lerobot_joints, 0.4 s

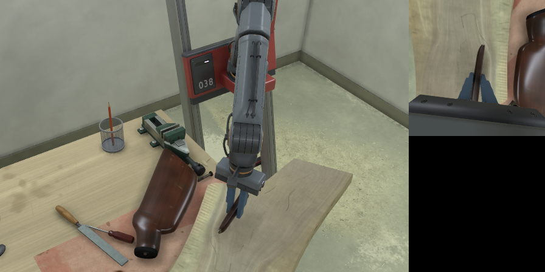R joints 41 37 84 -1 59 24, 543 -441 89, -3 -1 -100, -90 -43 3, 21. Torso joints 618. Camera 1248 -1094 1141, -62 47 -63, 58 82 4
{"j1.pos": 41.2, "j2.pos": 37.4, "j3.pos": 84.1, "j4.pos": -1.4, "j5.pos": 59.3, "j6.pos": 24.1, "grip.pos": 16, "t1.pos": 617.9}

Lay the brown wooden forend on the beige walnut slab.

{"j1.pos": 35.6, "j2.pos": 42.9, "j3.pos": 78.4, "j4.pos": -0.9, "j5.pos": 59.4, "j6.pos": 31.4, "grip.pos": 15, "t1.pos": 617.9}
